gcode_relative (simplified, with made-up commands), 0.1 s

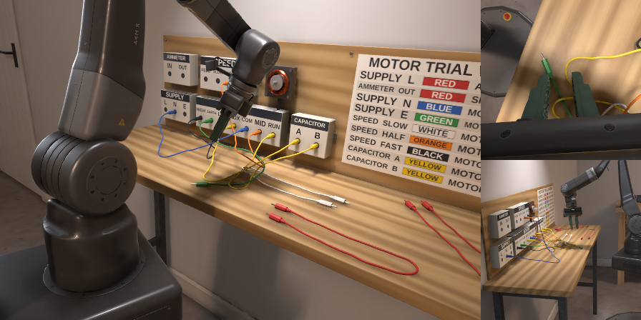R 396 156 955, -29 30 -91, 71 70 0, 24. Base. Camera -32 -545 1187, 55 76 -34, 82 -57 5

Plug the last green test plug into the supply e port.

G91 G1 X-4.1 Y-2.3 Z-8.6 A-0.9 B-1.1 C3.3 S24.0
